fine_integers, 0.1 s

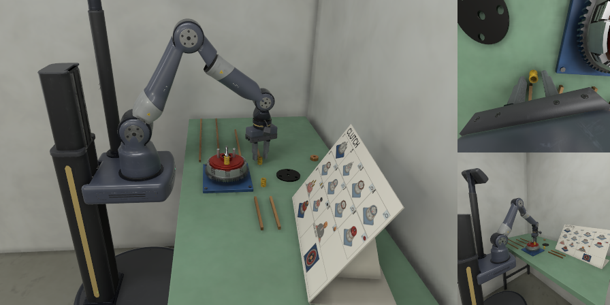R 508 29 34, -2 -1 -100, -93 -36 2, 34. Base. Camera 323 -1191 653, 5 90 -44, 100 -5 0
50816,2946,3395,25771,-17718,-169,3369,0,0,0

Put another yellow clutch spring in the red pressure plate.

50804,2934,2803,25781,-17722,-146,3369,-1,-6,0
